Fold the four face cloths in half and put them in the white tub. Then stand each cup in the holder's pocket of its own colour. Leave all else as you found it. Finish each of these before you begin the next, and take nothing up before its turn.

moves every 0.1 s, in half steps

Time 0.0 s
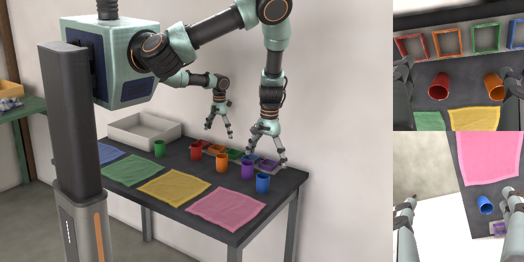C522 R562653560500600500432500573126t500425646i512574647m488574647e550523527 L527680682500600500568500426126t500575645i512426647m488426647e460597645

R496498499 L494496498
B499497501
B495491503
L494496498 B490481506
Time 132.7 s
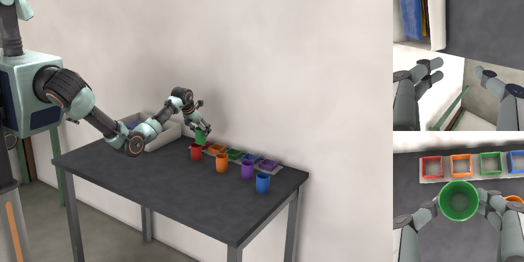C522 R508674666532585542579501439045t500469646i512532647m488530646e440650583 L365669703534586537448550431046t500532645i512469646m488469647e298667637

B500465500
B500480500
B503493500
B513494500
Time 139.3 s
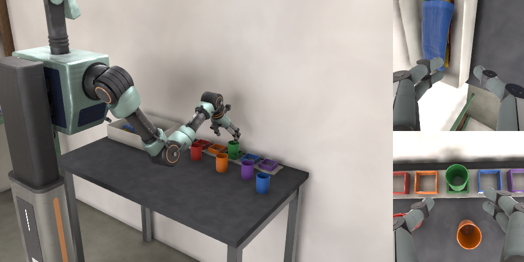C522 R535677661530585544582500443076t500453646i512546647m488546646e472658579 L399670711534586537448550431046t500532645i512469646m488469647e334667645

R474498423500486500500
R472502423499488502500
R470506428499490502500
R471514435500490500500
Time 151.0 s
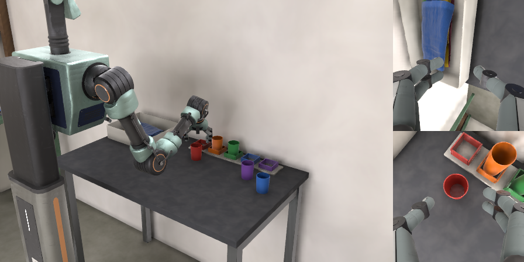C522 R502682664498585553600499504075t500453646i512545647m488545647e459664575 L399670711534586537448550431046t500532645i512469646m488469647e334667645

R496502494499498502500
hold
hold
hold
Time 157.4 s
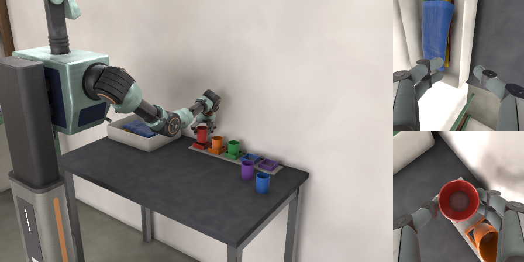C522 R508689703484585550595500530045t500469645i512531647m488530647e471640609 L399670711534586537448550431046t500532645i512469646m488469647e334667645

R499516497
R499516497
R499516497
R499516497
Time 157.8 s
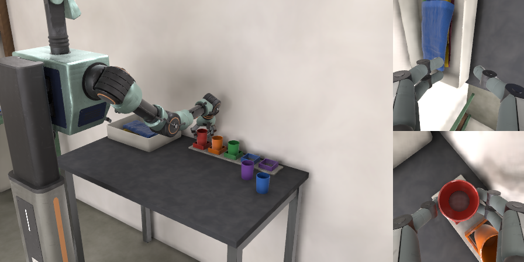C522 R508693703484585550595500530045t500469645i512531647m488530647e471640609 L399670711534586537448550431046t500532645i512469646m488469647e334667645

R499514497
R499512497
R499510497
R499508497
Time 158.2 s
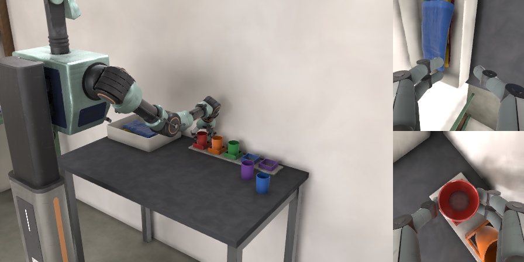C522 R508696703484585550595500530045t500469645i512531647m488530647e471640609 L399670711534586537448550431046t500532645i512469646m488469647e334667645

R499504497
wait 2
Rt500505499i500496499m500496499
R499498497t500499500i500499500m500499500
Rt500498500i500502500m500502500
Rt500498500i500503500m500503500
Rt500497500i500504500m500504500
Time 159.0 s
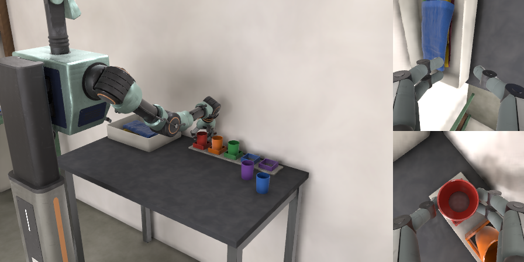C522 R508696703484585550595500530049t500466645i512533647m488532647e471640609 L399670711534586537448550431046t500532645i512469646m488469647e334667645

R499496497t500493500i500507500m500508500
R499494497t500492500i500507500m500508500
R499494497
R500490494
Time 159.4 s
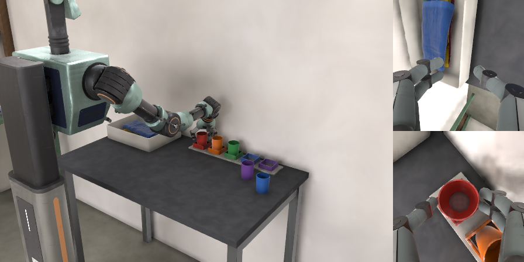C522 R508696703484585550595500530064t500459645i512540647m488539647e471640609 L399670711534586537448550431046t500532645i512469646m488469647e334667645

R502482490t500499500
R504476484m500501500
R505470482
R505464476500498500500
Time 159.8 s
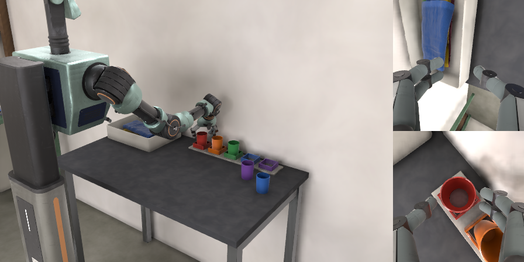C522 R509691701484585550595500530066t500458645i512541647m488540647e471642607 L399670711534586537448550431046t500532645i512469646m488469647e334667645

R506458474
R505472482
hold
hold
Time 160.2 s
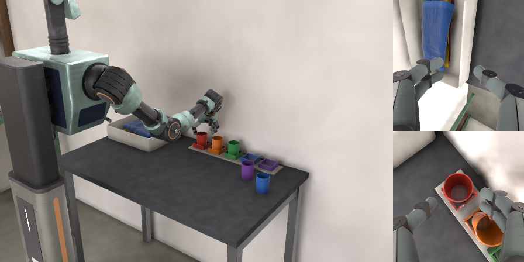C522 R510686697484585550595500531066t500458645i512541647m488541647e471644605 L399670711534586537448550431046t500532645i512469646m488469647e334667645

R498498499
R500492496t500496500i500504500m500504500
R503466482500502500500t500495500i500505500m500505500
R509444465500504500500
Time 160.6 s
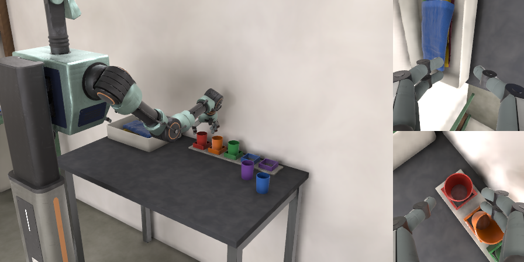C522 R510684696484585550595500530071t500455646i512543647m488543647e471645604 L399670711534586537448550431046t500532645i512469646m488469647e334667645

R517452451500514500500
R523476440500524500500
R527490429502528501500i500501500m500501500
R533494420500530500500
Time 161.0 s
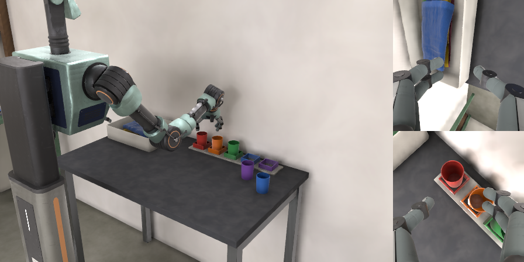C522 R515677684492585552599500516075t500453645i512545647m488545647e472651594 L399670711534586537448550431046t500532645i512469646m488469647e334667645

R539496414499530502500
R542496413500528500500
R543496410500528500500
R543496411500530500500
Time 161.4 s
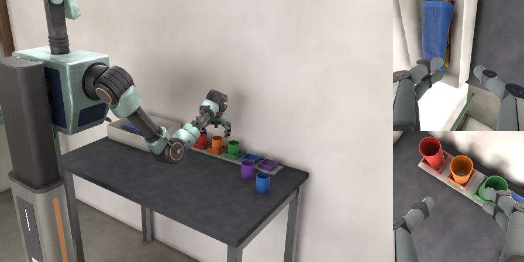C522 R524676666503585553600500495076t500453645i512546647m488546647e476656577 L399670711534586537448550431046t500532645i512469646m488469647e334667645

R543498411500530500500
R541498415500530500500
R540500419500528500500
R539504421500528500500
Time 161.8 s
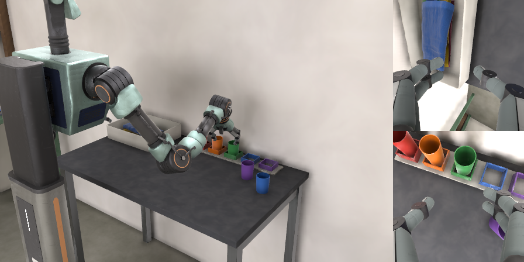C522 R534676648515585551596500473076t500453645i512546647m488546647e482655557 L399670711534586537448550431046t500532645i512469646m488469647e334667645

R538508424500528500500
R540512425500528500500
R536514428500526500500
R533514436500524500500
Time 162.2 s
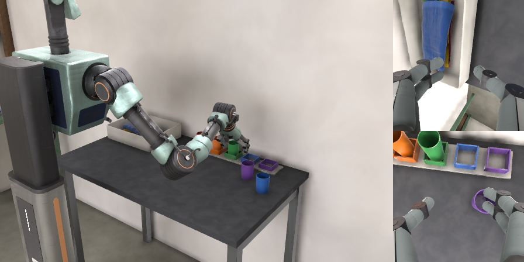C522 R542679632524585547589500454076t500453645i512546647m488546647e487648539 L400670711534586537448550431046t500532645i512469646m488469647e334667645

R530512445500522500500
R524510454500518500500
R519508462500514500500
R513506471500512500500
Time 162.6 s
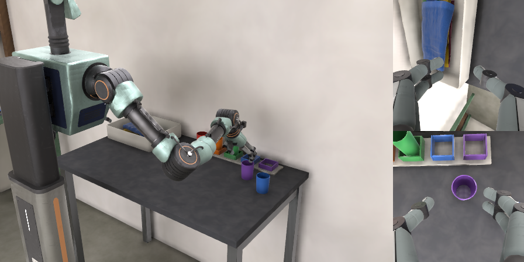C522 R548682622530585543582500442076t500453645i512546647m488546647e489642529 L400670711534586537448550431046t500532645i512469646m488469647e334667645

R507504481
hold
hold
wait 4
R496496500
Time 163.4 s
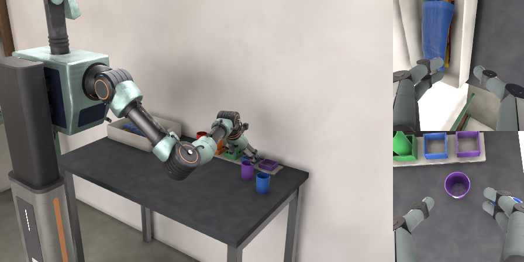C522 R549683620531585542580500440076t500453645i512546647m488546647e490640527 L400670711534586537448550431046t500532645i512469646m488469647e334667645

hold
hold
hold
R503508503
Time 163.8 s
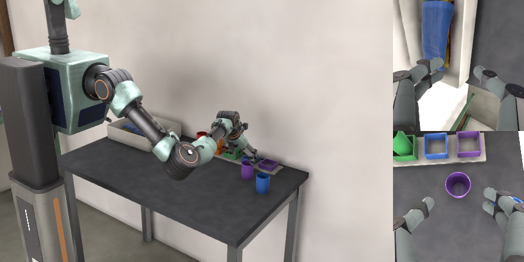C522 R549682620531585542580500440076t500453645i512546647m488546647e490641527 L400670711534586537448550431046t500532645i512469646m488469647e334667645

R507520509
R509528514
R511532517
R512534518
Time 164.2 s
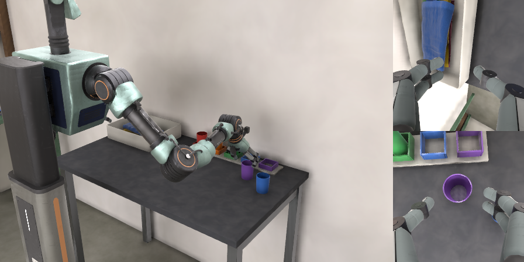C522 R551688623531585542580501440076t500453645i512546647m488546647e487646533 L400670711534586537448550431046t500532645i512469646m488469647e334667645

R511536517
R509530514
R508526514
R506518511
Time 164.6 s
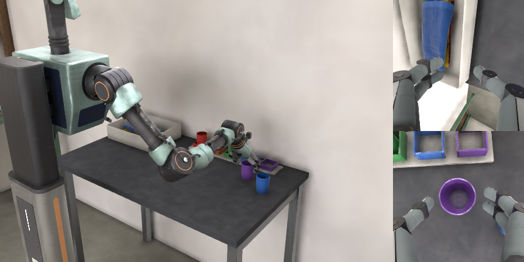C522 R554695626531585542580501440076t500453645i512546647m488546647e485651541 L400670711534586537448550431046t500532645i512469646m488469647e334667645

R503514508
R501506503
hold
hold
hold
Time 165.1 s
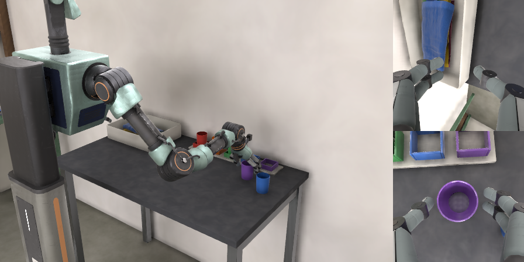C522 R555698627531585542580500440076t500453645i512546647m488546647e484652543 L400670711534586537448550431046t500532645i512469646m488469647e334667645

Rt500504500i500496500m500496500
R498498499t500505500m500495500
Rt500505500i500495500m500495500
Rt500505500i500495500m500495500
Rt500505500i500495500m500495500
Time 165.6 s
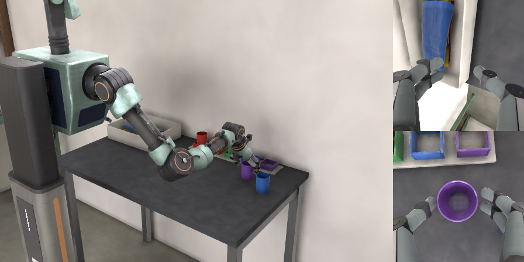C522 R555698627531585542580500440065t500459645i512541647m488540647e484652543 L400670711534586537448550431046t500532645i512469646m488469647e334667645

Rt500505500i500495500m500495500
Rt500505500i500495500m500495500
Rt500505500i500495500m500495500
Rt500505500i500495500m500495500
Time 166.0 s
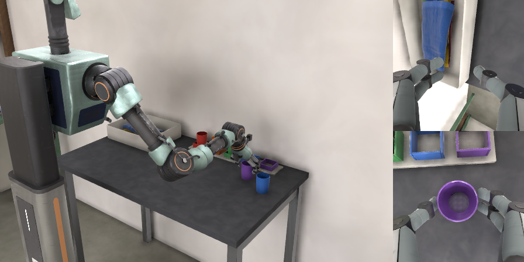C522 R555698627531585542580500440053t500465646i512535647m488535647e484652543 L400670711534586537448550431046t500532645i512469646m488469647e334667645

Rt500505500i500495500m500495500
Rt500505500i500495500m500495500
Rt500500499i500499500m500495500
Rt500503499i500497499m500498499
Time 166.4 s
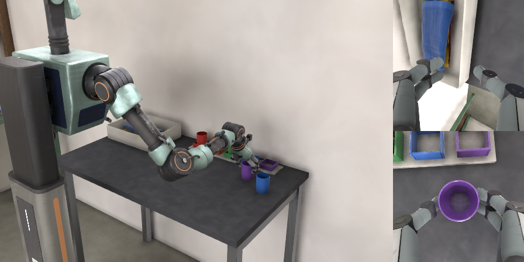C522 R555698627531585542580501440047t500467646i512532647m488531647e484652543 L400670711534586537448550431046t500532645i512469646m488469647e334667645

Rt500507499i500495499m500496499
Rt500511498i500493499m500495499
Rm500494499
Rm500493499
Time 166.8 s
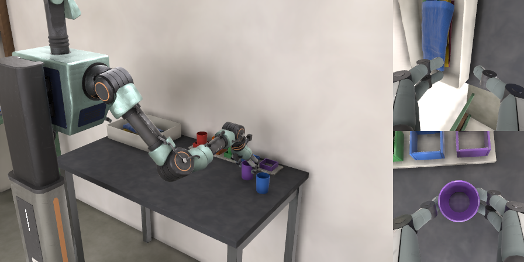C522 R555698627531585542580500440046t500468645i512531647m488531647e484652543 L400670711534586537448550431046t500532645i512469646m488469647e334667645

Ri500492498
hold
R498496499
R498484499
